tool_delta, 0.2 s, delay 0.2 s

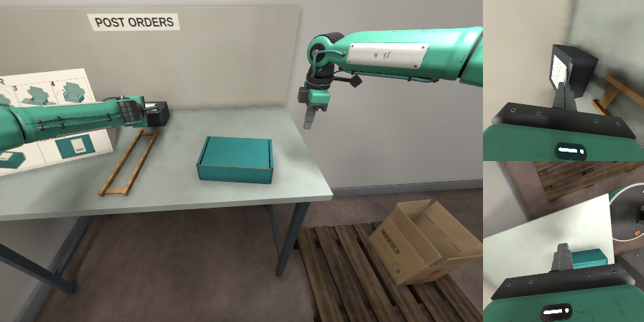R 209 316 533, 0 100 0, -7 0 -100, 0. L -404 377 743, -20 43 88, 4 90 -43, 0. Base. Head 1 41. Camera 466, 0 66 75, 100 0 0

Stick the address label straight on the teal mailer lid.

R500501499 L498452475499500499499 B500500500
